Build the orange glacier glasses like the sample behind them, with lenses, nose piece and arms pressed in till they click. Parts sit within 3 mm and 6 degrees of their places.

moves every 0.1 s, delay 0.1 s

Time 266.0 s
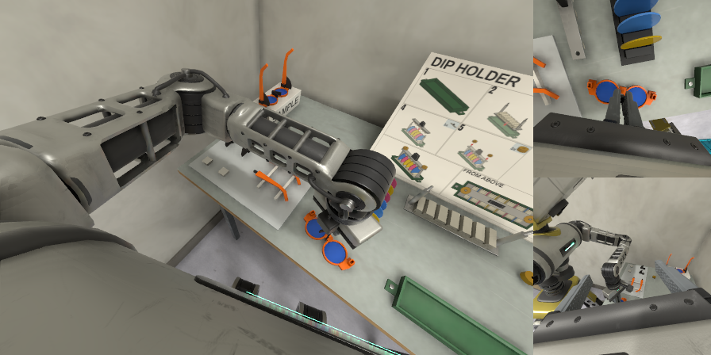C555 R573514279407521532527477594110e621557214 L537603286515598509550500413008e467547319 E519554

L501512499
L500505500
hold
hold
L500503500
L501507500
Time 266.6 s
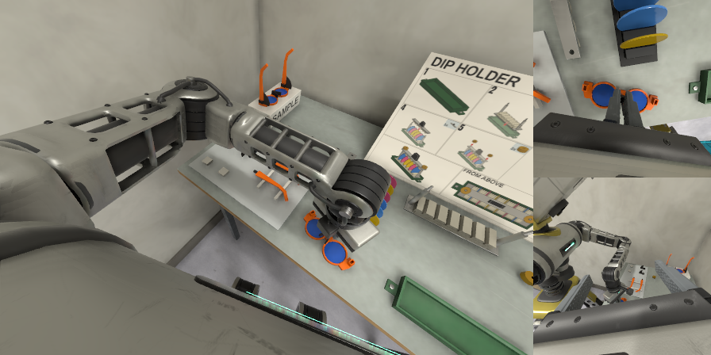C555 R574514279407521532527477594110e621557214 L537607286515599508551500414008e467549318 E519554

L501509500
L500508500
hold
hold
hold
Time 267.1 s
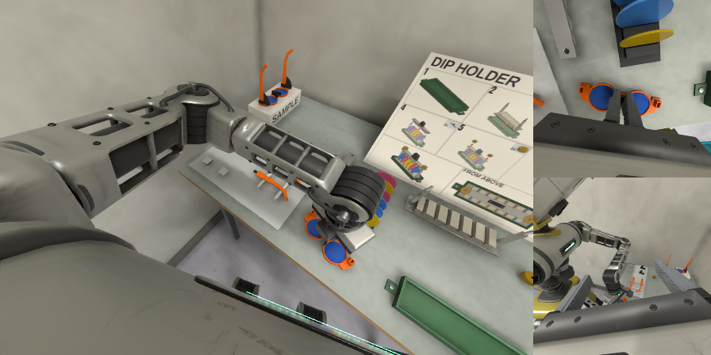C555 R573514279407521532527477594110e621557214 L538611286515599508550500414008e467551318 E519554

L500503500
L500505500
hold
hold
L500505500
L500509500
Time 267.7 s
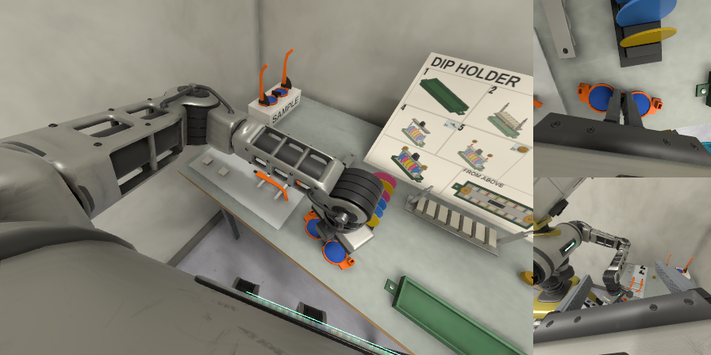C555 R574514279407521532527477594110e621557214 L538612286515598509550500414008e467552317 E519554

L500512500500499500500
L500515500
L500516500
L500514500
L500508500
L500502500
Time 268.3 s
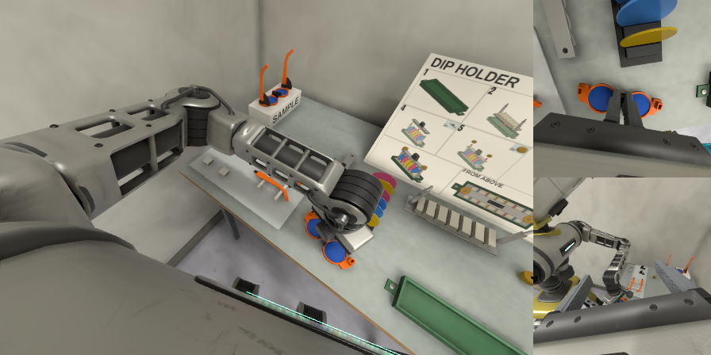C555 R574514279407521532527477593110e621557214 L538612286515598509551500414008e468552318 E519554

L500501500
hold
hold
hold
L500501500500500500516
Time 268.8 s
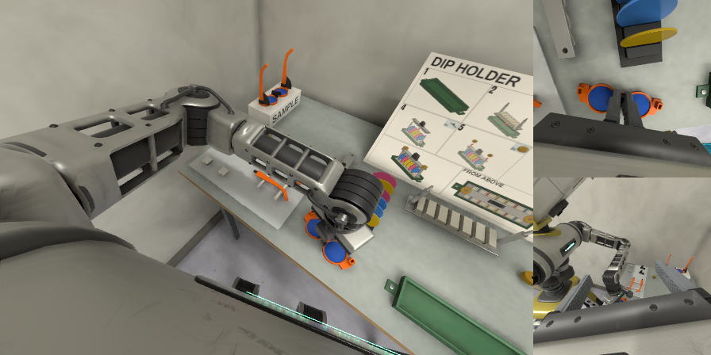C555 R574514279407520532527477594110e621557214 L538612286515598509551500414008e467552317 E519554

hold
hold
hold
L499498500
L497489503
L493479509501499499500
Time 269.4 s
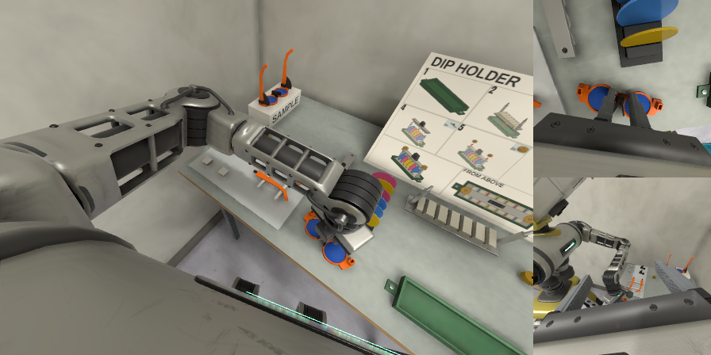C555 R574514279407521532527477594110e621557214 L537612286515598509551500414024e467552317 E519554

L483479520502497498500
L473483530503495497500
L467485537503494496500
L466486538504494496500
L465487539504494497500
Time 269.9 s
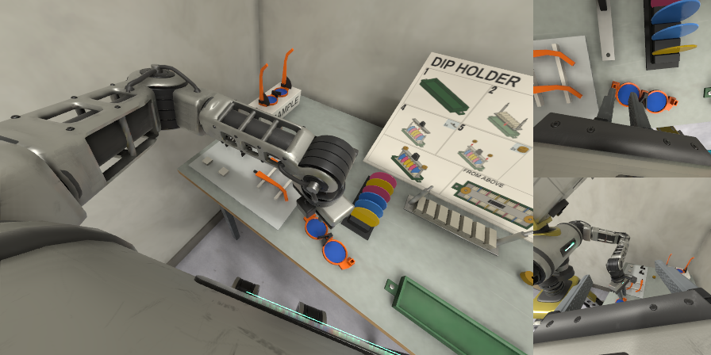C555 R574514279407520532527477594110e621557214 L527602298519597514557501418024e452546322 E519554

L465488539503494498500
L464490539503494500500e455484496
L464492539503494501500
L463494539502494502500
L463494540502494502500
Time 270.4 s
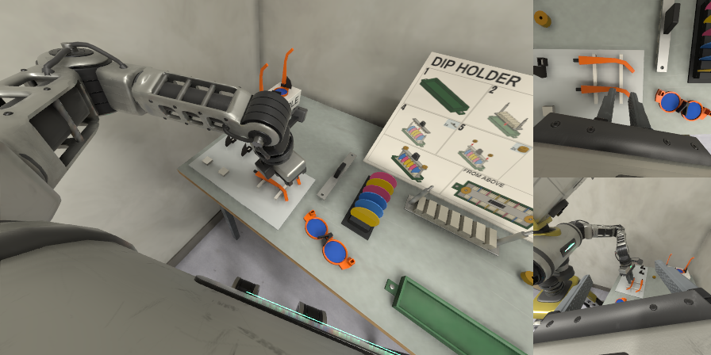C555 R574514279407520532527477594110e621557214 L508596319520596522565504424024e426539321 E519554

L463494540502494502500
L463494539502494501500
L464495539502494499500
L464498539501494498500
L464500539500494497500
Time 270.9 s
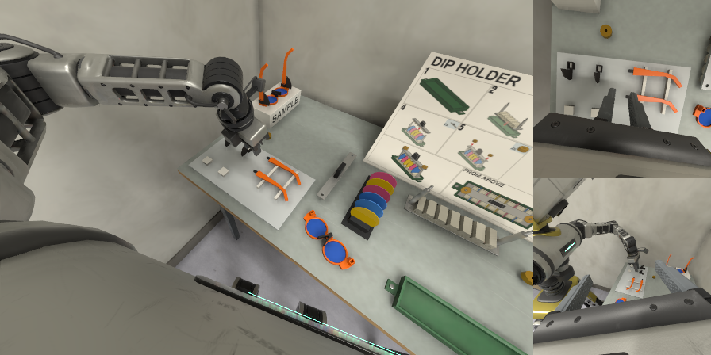C555 R574514279407520532527477594110e621557214 L488593340516595527573507432024e409535313 E519554

L465501539499495496500e480495486
L467502536499495496500e484495488
L470503532500495496500
L480508521500497497500
L490513511
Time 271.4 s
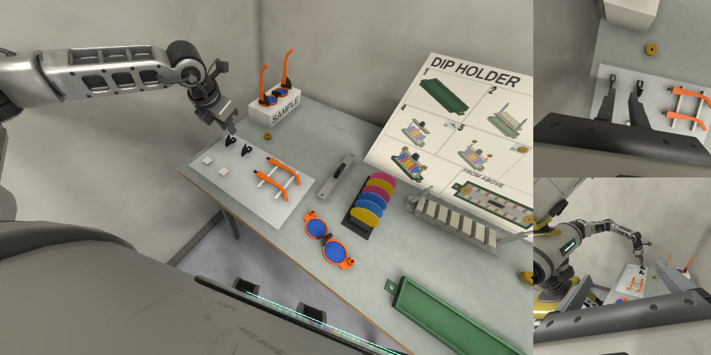C555 R574514279407521532527477594110e621557214 L470594360520594528580501440024e399534306 E519554

L497510504
L499504501
hold
hold
L501510500
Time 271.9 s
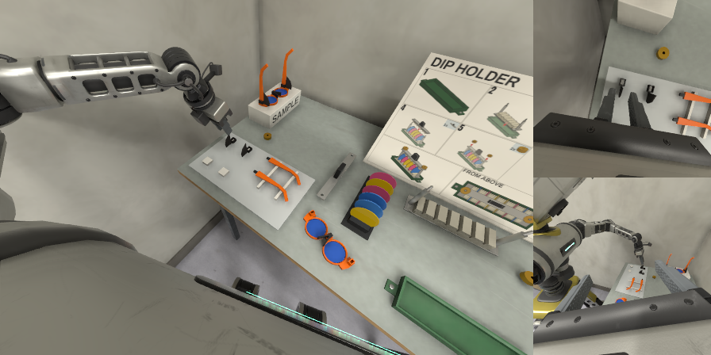C555 R573514279407521532527477594110e621557214 L467598362520594528580500440024e398535306 E519554

L501519501
L501521501499501500500
L500517500
L500516500500500500500
L500515500
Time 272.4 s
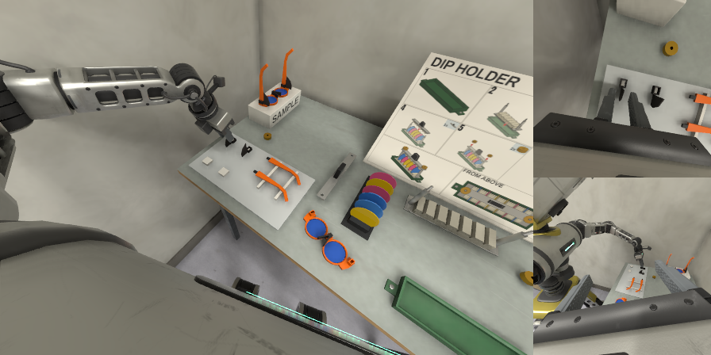C555 R573514279407521532527477594110e621557214 L467606363521594527580500440024e400537306 E519554

L500509500
hold
L500500500
hold
L500500500500500500476
hold
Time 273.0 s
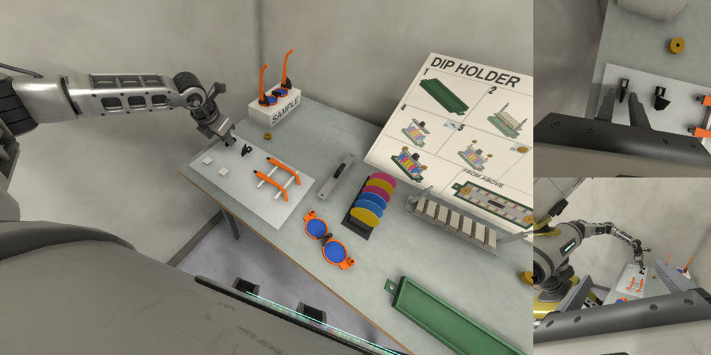C555 R573514279407521532527477594110e621557214 L467610363520594527580500440024e400539306 E519554

hold
hold
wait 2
L500486500
L501473498
L507468492501502502500
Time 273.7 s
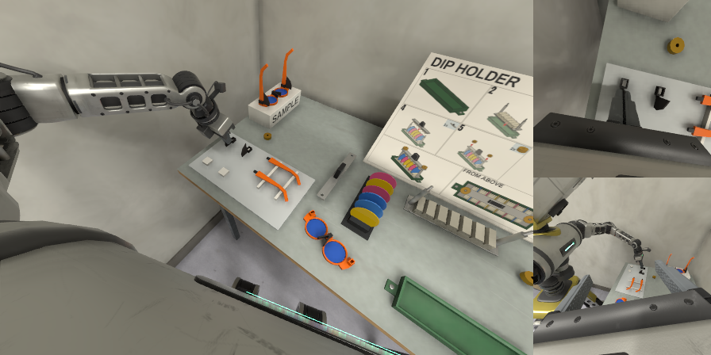C555 R574514279407521532527477594110e621557214 L467608363520594527580500440002e400538306 E519554

L514471483501503504500
L524479472501504504500
L532489462500506503500e510495509
L536497458500507502500
L537498458500507502500
